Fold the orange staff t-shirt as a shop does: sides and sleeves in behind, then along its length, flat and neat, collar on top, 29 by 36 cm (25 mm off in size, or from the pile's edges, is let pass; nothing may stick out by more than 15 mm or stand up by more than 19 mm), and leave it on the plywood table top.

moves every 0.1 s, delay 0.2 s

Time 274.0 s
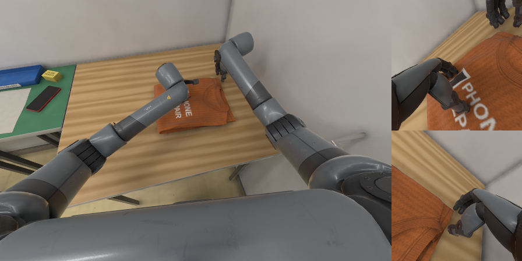C560 R535629407502600492479509597040t517518624i526575625m506575625r485575621e566594303 L483633381507600501513500401083t517503623i528403624m506402625r483403621e426597286

R499493495 L500490496
R499496494500500501500 L499493494
R497498489499500501500 L498497491
R495499483 L498499486500499500500
R493499476499500501500 L497499480
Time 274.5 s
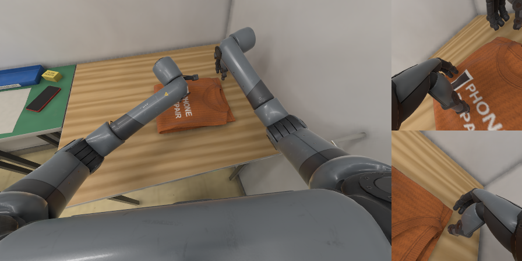C560 R534625405502600491479509597040t517518624i526575625m506575625r485575621e567595303 L482627379507600501513500401084t517504623i528403624m506402625r483403621e425597286

R492499469 L496499474
R490499462499501501500 L495499468e485508482
R488499457498501501500 L495499464499499500500e484508480
R487499453498500501500 L494499461e485509477
R487499451498500501500 L494500458e485509474
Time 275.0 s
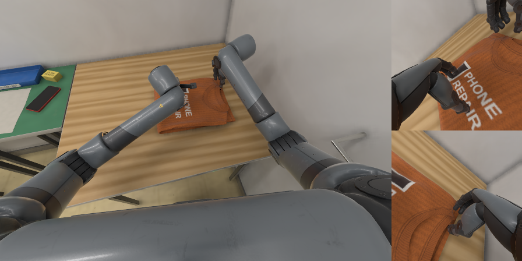C560 R530625390500599490480510597040t517518624i526575625m506575625r485575621e570603293 L480627367507600501514500401084t517504623i528403624m506402625r483403621e419601279

R487500450497500501500 L494499457499499500500e486508473
R486500450497500501500 L494499458e487506473
R486500452498500501500 L494500460e487505474
R487500456498500501500 L495500464e488503476
R489500462 L495499469499499500500
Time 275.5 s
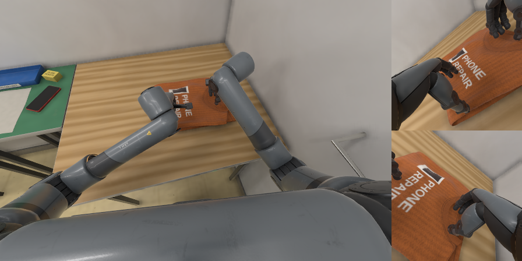C560 R523624363498599487480513597040t517518624i526575625m506575625r485575621e571613277 L477626344507600501516500401084t517504623i528403624m506402625r483403621e411605264

R491500468 L496500473
R493500476499501501500 L498501479
R495501483 L498501485
R497503488499500500500 L498502491
R498505492 L499504494
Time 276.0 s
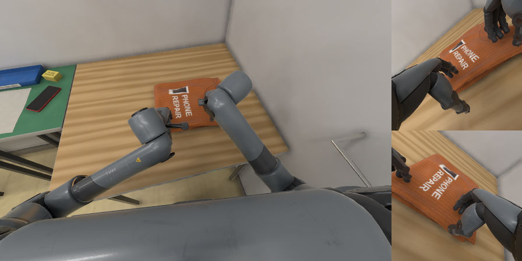C560 R517624343496599486481513597040t517518624i526575625m506575625r485575621e571617265 L475626327507600500516499401084t517504623i528403624m506402625r483403621e406606253

R498507494 L500507495
R498508495 L500509495
R499509496 L499510496
R500510497 L499510498
R500509498 L500509499
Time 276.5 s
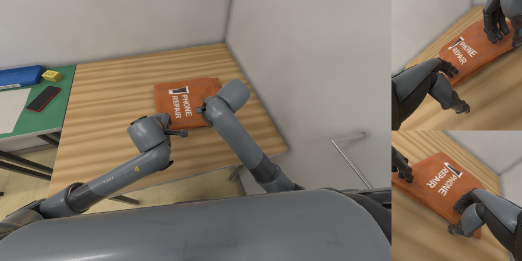C560 R516627339496599485481514597040t517518624i526575625m506575625r485575621e572618260 L474629323507600500516499401084t517504623i528403624m506402625r483403621e404607249

R500507499 L500507499
R500504500
hold
hold
hold
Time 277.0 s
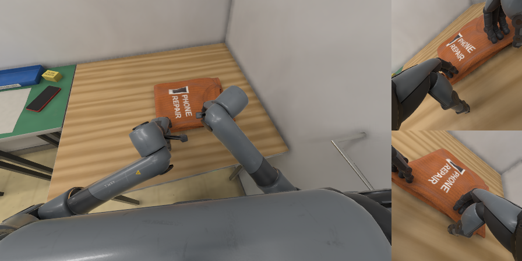C560 R516631338496599485481514597040t517518624i526575625m506575625r485575621e573618258 L474633323507600500516499401084t517504623i528403624m506402625r483403621e404607246

R500503500 L501503500
R500508499 L501508500
R500509499 L500509500
R499506499 L500507500m500501499
R499506499 L500506500i500501500
R500506500m500501500
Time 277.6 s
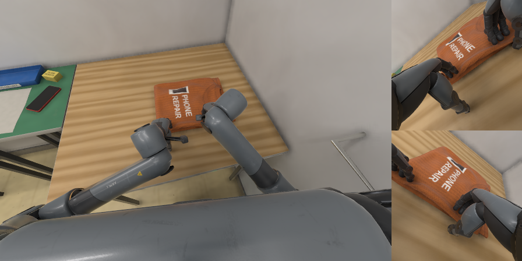C560 R515634338496599485480514597040t517518624i526575625m506575625r485575621e573619257 L474635323506600501516500401084t517504623i528403624m506403625r483403621e404607246

R500505500 L500505500
R500505499i500501500 Lm500500501
L500505500
R500505500 Li500500501m500501502
Rr500500499
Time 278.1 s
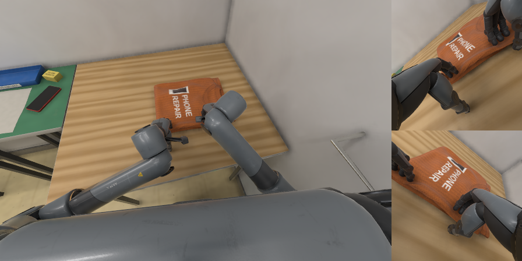C560 R515635338496599486481513597040t517518624i526575624m506574624r485575621e574619256 L474635323506600502516501401084t517504623i528403624m506403624r483403621e404607246

Rm500502501
hold
R500501500i500501501 L500503500
R500496500m500502502r500500501 L500500500
R500492502 L500496500
R500487503i500501500 L500493500498501499500i500500499
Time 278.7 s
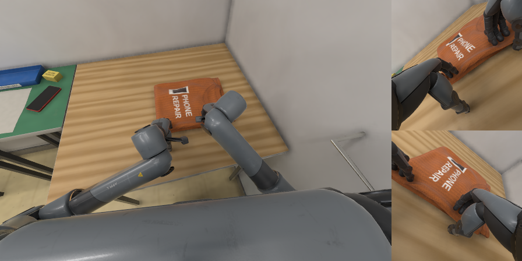C560 R515634338496599486480513597040t517518624i526575625m506575624r485575620e574619256 L474635323506600502516501401084t517504623i528403625m506403625r483403621e404607246

R499485503i500500499 L500491500
R498486503m500499499 L500490500499500499500
R498490505 L500490500m500500499
R498494508 L500492501499500500500
R497498513 L500494501
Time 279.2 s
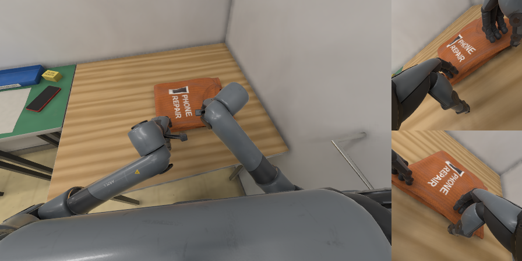C560 R515628338496599485481514597041t517518624i526575625m506576626r485575621e572618260 L474631323507600500516499401083t517504623i528404624m506404625r483403621e404607247

R496500520 L501495500m500499500
R494500527501500500500 L502496500
R492500533 L503496501
R490500538 L503497501
R489501542501501501500 L504499500
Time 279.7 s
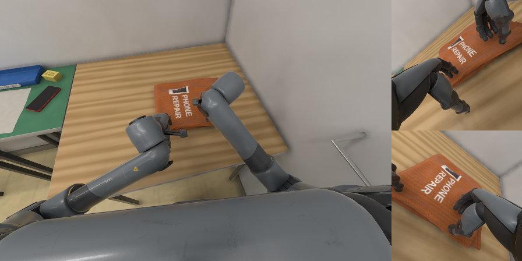C560 R513626348496599485481514597041t517518624i526575624m506575625r485575621e568617268 L475628323507600499516498401084t517504623i528403624m506403625r483403621e405607249

R489501544 L508500500
R489500544e491483533 L513500501
R490500541e496480533 L518500502
R491501539e498479530 L523500502
R492500534502501500500 L524500502
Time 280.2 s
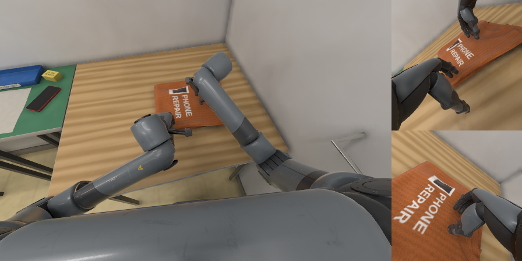C560 R507627371495599485481514597041t517518624i526575624m506575625r485575621e562610286 L479627323508600499516498401084t517504623i528403624m506403625r483403621e408608252

R494500527 L521501502
R495501520 L515501501
R497501513 L508502500e504500506
R498504508 L504504501
R498507506 L503507500
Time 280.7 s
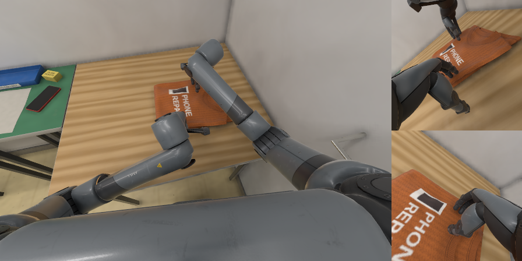C560 R503627388495599486482513598041t517518624i526575624m506575625r485575621e558601298 L490627324507600499516498401084t517504623i528403624m506403625r483403621e417611258

R498510504 L502508500
R499511503 L501509500
R500511502 L500509500
R500510501 L500508499
R500506500 L500506500
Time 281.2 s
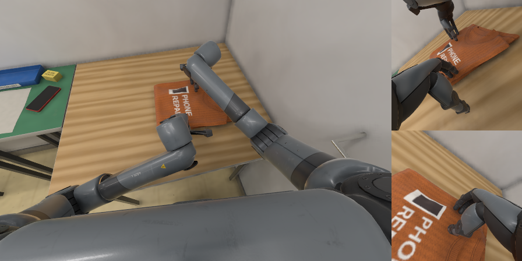C560 R502631391495599487482512598041t517518624i526575624m506575625r485575621e556599299 L491631325507600499516498401084t517504623i528403624m506403625r483403621e417611258

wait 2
L500500500
Ri500500501
R500502500 L500501500
R500506500 L500505500
R500508500 L500508500
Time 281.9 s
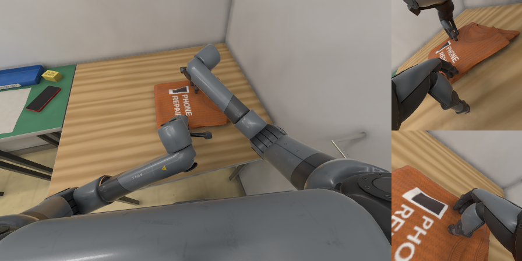C560 R502633392495599487482512598040t517518624i526575625m506575625r485575621e556600299 L491633325507600499516498401084t517504623i528403624m506403625r483403621e417611257

R500508500 L501507500
Ri500501500 L501506500
Rr500501500 Li500500501
Ri500502500m500502501
L500505501
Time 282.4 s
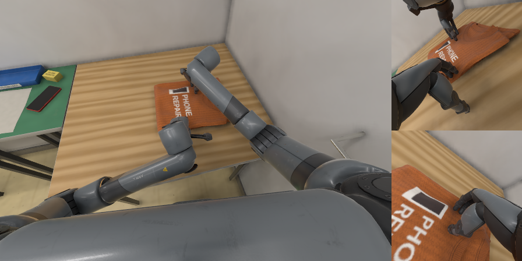C560 R502634392495599488482511598039t517518624i526574625m506574624r485575621e556600299 L491635325507600500516499401084t517504623i528403624m506403624r483402621e417612257

R501507499 L500506501i500501500r500501500
Ri500502500m500503501r500502500
Ri500502500
Ri500502500 Lm500500501
Rm500502502
Ri500502500
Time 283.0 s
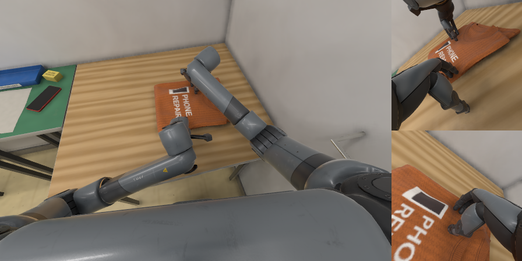C560 R502634392495599489482510598040t517518624i526575624m506575624r485575621e556600299 L491635325507600501516500401084t517504623i528403625m506403624r483403621e416612257

hold
R500504500m500503501 L500502500t500506500i501494500m500493501r499494500
R500501500r500501501e504497503 L500497500t500509498i501490498m500487500r499490500
R500497501e505496504 L500493501i501490497m500487500r499489500
R500493501 L500489502t500504499m500490499r499492500
R500490500499500501500 L500487501500500500500i500497499m500496499r500499500
R500489500i500499500m500501501r500499500 L499487500m500502500r500502500
R500490500m500499500 L494488499i500499500m500505500r500503500
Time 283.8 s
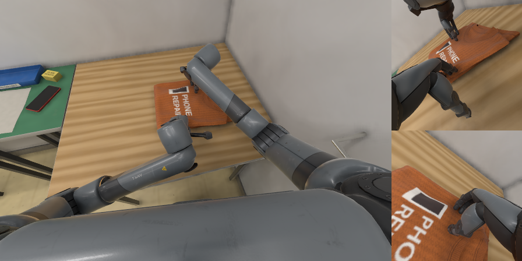C560 R502632391496599487482512598042t517518624i526576624m506577625r485576622e558599300 L491632324507600499516498401096t517512622i529395624m506389625r482390621e417611257

R500492500m500498499 L487490499500501500500
R499494499m500498499 L476492498499502500500
R497495498 L464493497498502500500
R494496497 L455494497498502500500e465485475
R491497496e501497503 L449494497499502500500e461480470
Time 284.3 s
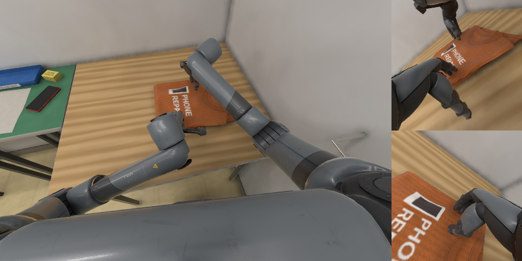C560 R502628391495599487482512598041t517518624i526575624m506576625r485576622e557598300 L485626324507600499514498401096t517513622i529394623m506393624r482393621e413610256

R487498492e500499502 L448495497499502500500
R482499488500499500500e496502498 L452496499498503500500e479487465
R475500482500498500500e494503497 L458496501498503500500e499501464
R469500478501498500500e498500500 L463497501499502500500e506506470
R468501477501498500500e498500500 L467498502499502500500e499499480
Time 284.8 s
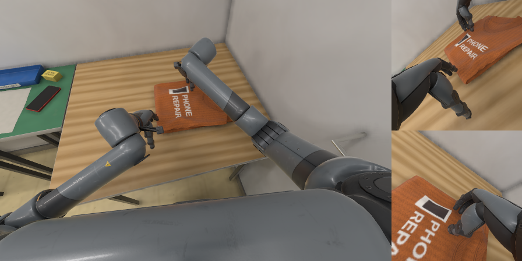C560 R496626388495599487482512598041t517518624i526575624m506576625r485576622e557598301 L459623322508600496509495401096t517513622i529394623m506393624r482393621e396601239

R470501478500497501500e499498502 L469498504499503500500e493492488
R477501483e499497503 L470498506499503501500
R486501490500499500500e498499501 L472498506499502501500
R492504494 L476498506500502500500
R496506497 L478499506500503500500
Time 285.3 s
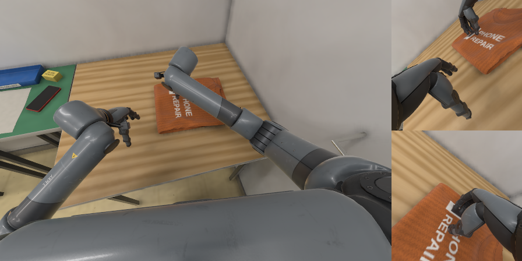C560 R480627377495599488477511597041t517518624i526575624m506576625r485576622e556598301 L441621324508599493504493400096t517513622i529394623m506393624r482393621e395600228

R498508499 L480499507499503500500
R499510500 L482499507499502500500
R499511500 L485500506500502500500
R500510499 L487500505500502501500
R500506499 L491500504
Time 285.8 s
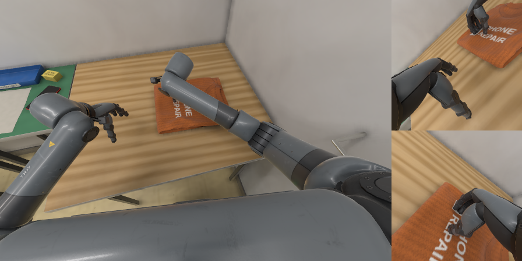C560 R478630375495599488477511597041t517518624i526575624m506576625r485576622e554598300 L429620328508599492499492400096t517513622i529394623m506393624r482393621e392596227

hold
L500500500500500500500
hold
hold
hold
R500501500m500499500 L500500500
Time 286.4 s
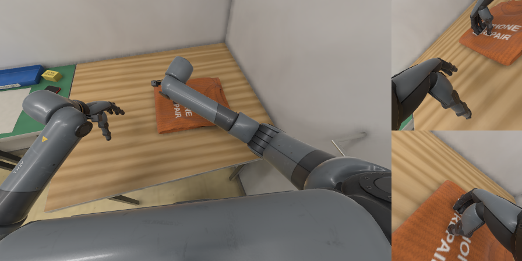C560 R477633375495599488477511597041t517518624i526575624m506575625r485576622e554599300 L425620329507599492497492400096t517513622i529394623m506393624r482393621e391595228

R500504500
R500508499
R500509499
Rr500500499
R500507498
hold
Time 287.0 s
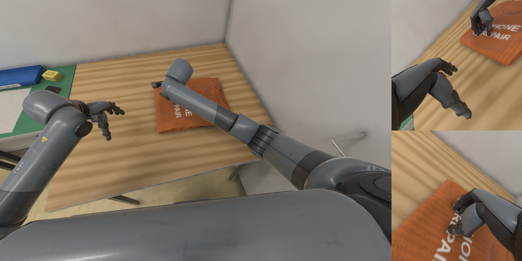C560 R477634375495599489477510597040t517518624i526575624m506574624r485575621e554599300 L425620329507599492497492400096t517513622i529394623m506393624r482393621e391595228

R501506499m500501501
Ri500500501
hold
Rr500500501
Rm500501501
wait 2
Rm500502501
hold
Rr500501500
R500503499i500500499
R500496500e503494505
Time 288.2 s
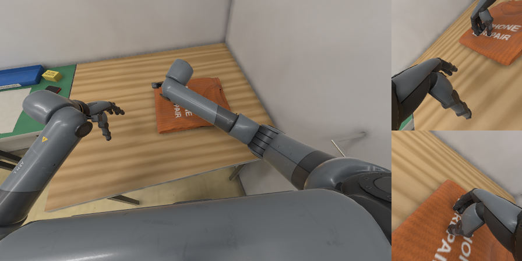C560 R477634375495599490477509597040t517518624i526575625m506575624r485575621e554600299 L425620330507599492497492400096t517513622i529394623m506393624r482393621e391595228

R499488501e503492508
R498483502
R495484505m500499500
R491490511r500499500e493486511
R486497518e489480516
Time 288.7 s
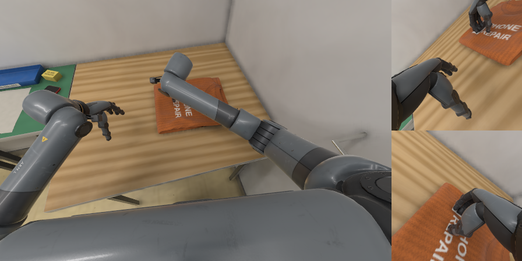C560 R477629375495599488477510597041t517518624i526575624m506576625r485576621e555597302 L425620329507599491497492400096t517513622i529394623m506393624r482393621e391595227

R481499526e482473519
R479500527501500500500e476474516
R483499522
R489502514
R494508508
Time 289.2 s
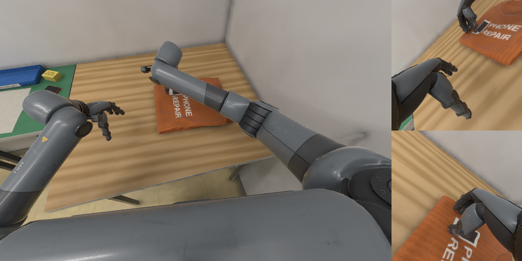C560 R468628387495599488477511597040t517518624i526575624m506575625r485575621e546586310 L425620329507599491497492400096t517513622i529394623m506393624r482393621e391595227

R498512504
R499513502
R499511501
R499505500
hold
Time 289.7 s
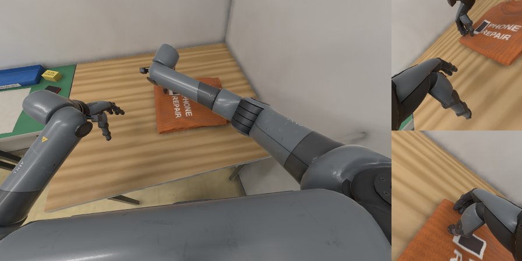C560 R465633391495599489477510597040t517518624i526575624m506575625r485575621e540583310 L425620329507599492497492400096t517513622i529394623m506393624r482393621e391595228

hold
R500502500m500501500r500501500
R500505499
R500507499m500501500
Ri500500501m500501500
R500505499m500501500
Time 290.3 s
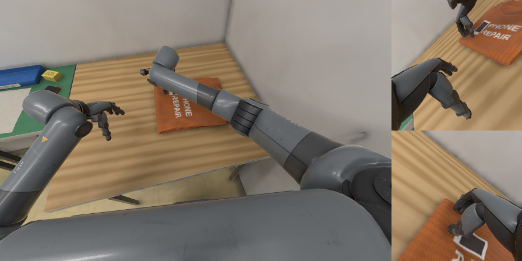C560 R465634391495599489477510597040t517518624i526575624m506575625r485575621e539583310 L425620329507599492497492400096t517513622i529394623m506393624r482393621e391595228

hold
R500506499
hold
Ri500501500
Rm500501501
hold
hold
Rt501501500
Rm500501502r500500499
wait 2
Rt500500499m500502501
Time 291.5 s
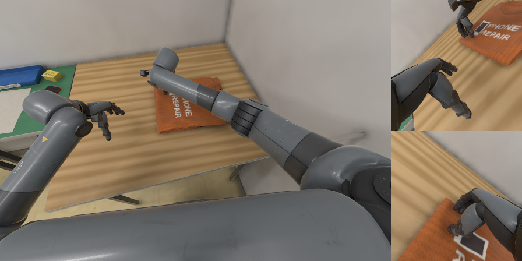C560 R465634391495599490477508597040t517519624i526575625m506575624r485575620e539584310 L425620330507599492497492400096t517513622i529394623m506393624r482393621e391595228

Rr500500501
hold
Ri500501499
hold
Rt500500501
Ri500502500
Rt500503500i500500501m500499500r500495500
Rt500508499i500497500m500498500r501494500
Ri500496500m500497500
Rt500504499r500497500
Rt500501500r500497500
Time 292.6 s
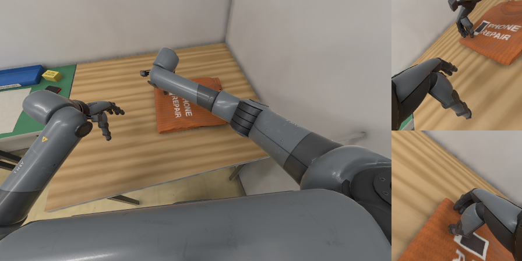C560 R465634391495599490477509597037t517521623i526574624m506574624r485572621e539584310 L425620329507599492497492400096t517513622i529394623m506393624r482393621e391595228

R501505499t500499501r500497500
Ri500500501
Rt500499500m500500501r500498500
Rm500499501r500497500
Ri500499500
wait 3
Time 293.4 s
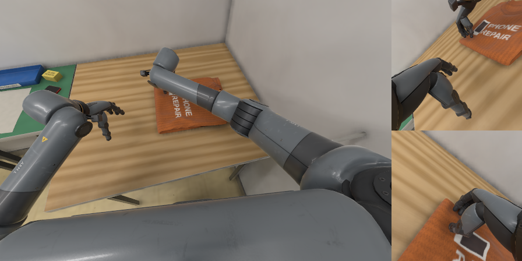C560 R465634391495599490477509597031t517523623i526571625m506570624r486566621e539584310 L425620329507599492497492400096t517513622i529394623m506393624r482393621e391595228

hold
hold
Ri500501500
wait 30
R501504499
R501501499
R501496499
R501491499
R501487500
R500485500
R500486500t500495501i500503500m500505500r499510500
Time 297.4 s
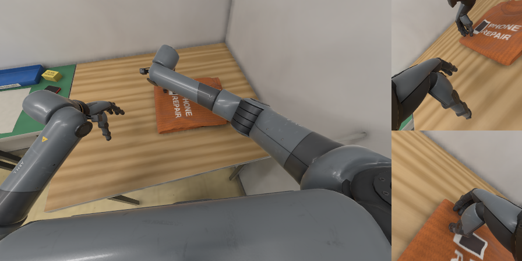C560 R465632390495599489477510597031t517523623i526572625m506570624r486566621e540583310 L425620329507599491497492400096t517513622i529394623m506393624r482393621e391595227

R502488498
R503489496499500499500
R507491492t500499500
R510491486e520504501
R514492479499500500500e526508499
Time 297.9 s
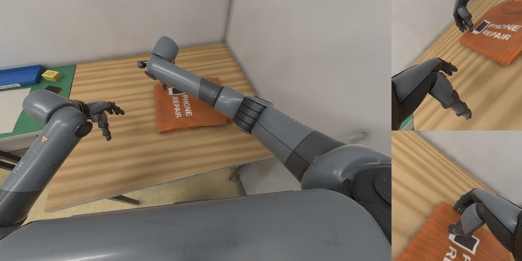C560 R466625389496599488477511597040t517519624i526575625m506575625r485575621e541582311 L425620329507599491497492400096t517513622i529394623m506393624r482393621e391595228

R517493475498501500500e525512496
R518494472e525514493
R519494469498501499500
R520496468498501499500
R520497469498501499500
